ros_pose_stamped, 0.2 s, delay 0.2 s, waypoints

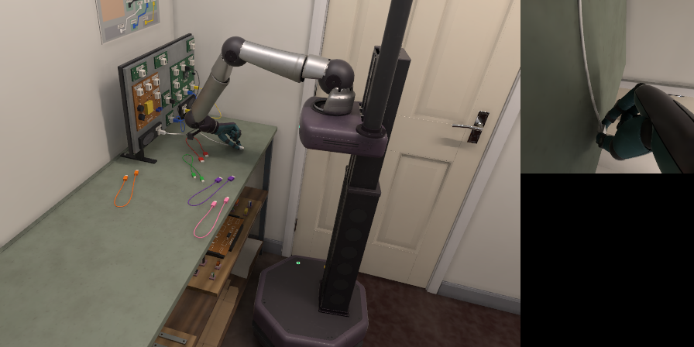R 414 -206 869, -75 12 -65, -18 -98 3, 0, tips 14 35 124, 16 58 126, 7 44 71, -10 40 63, -21 40 57. Base. Camera 144 1252 1667, 9 -84 -53, -99 -15 7
pose: {position: {x: 0.4143, y: -0.2059, z: 0.8694}, orientation: {x: -0.905, y: 0.087, z: 0.415, w: 0.024}}
gripper: {position: 0.0005}
thumb: {thumb_x: 0.0141, thumb_y: 0.0355, thumb_z: 0.1243}
index: {index_x: 0.0157, index_y: 0.0583, index_z: 0.1255}
middle: {middle_x: 0.0067, middle_y: 0.0437, middle_z: 0.0714}
ring: {ring_x: -0.0097, ring_y: 0.0401, ring_z: 0.0632}
little: {little_x: -0.0213, little_y: 0.0395, little_z: 0.0570}
base: {forward: 0.0000, left: 0.0000, turn_left: 0.000}

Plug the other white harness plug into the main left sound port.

pose: {position: {x: 0.4144, y: -0.2056, z: 0.8857}, orientation: {x: -0.906, y: 0.089, z: 0.413, w: 0.023}}
gripper: {position: 0.0001}
thumb: {thumb_x: 0.0151, thumb_y: 0.0420, thumb_z: 0.1223}
index: {index_x: 0.0167, index_y: 0.0533, index_z: 0.1235}
middle: {middle_x: 0.0067, middle_y: 0.0438, middle_z: 0.0664}
ring: {ring_x: -0.0097, ring_y: 0.0411, ring_z: 0.0594}
little: {little_x: -0.0210, little_y: 0.0404, little_z: 0.0538}
base: {forward: 0.0000, left: -0.0001, turn_left: 0.000}
